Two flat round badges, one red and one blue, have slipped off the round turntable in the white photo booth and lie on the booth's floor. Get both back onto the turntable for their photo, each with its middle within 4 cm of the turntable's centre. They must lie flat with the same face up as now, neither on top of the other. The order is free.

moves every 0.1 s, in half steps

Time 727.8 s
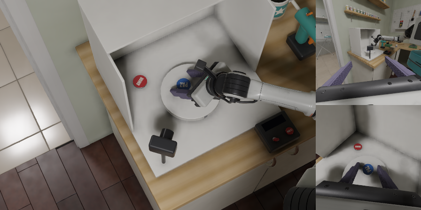C567 R510854417451577540563500577068e614809369 L458809266533518593594485470128e487830159

R485466501499500502500
R463458504501500503500
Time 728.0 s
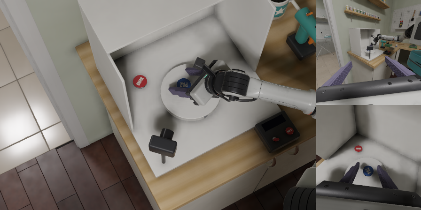C567 R508850417451577540563500577068e613808370 L458809266533518593594485470128e487830159

R440462506505500504500
R423474507506500506500
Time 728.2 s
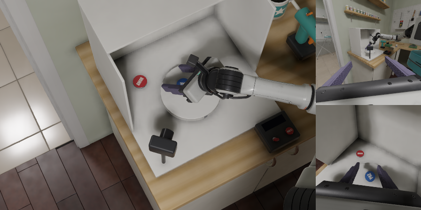C567 R502846418450576542563500577068e609804374 L458809266533518593594485470128e487830159

R414488508506500508500e444424544
R420500510506500508500
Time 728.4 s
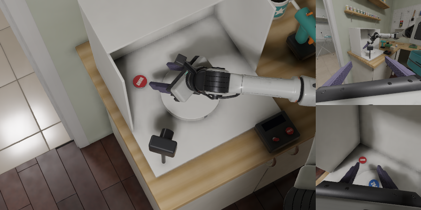C567 R492845419448573543564500577068e602796379 L458809266533518593594485470128e487830159

R433510510504500506500
R451514508
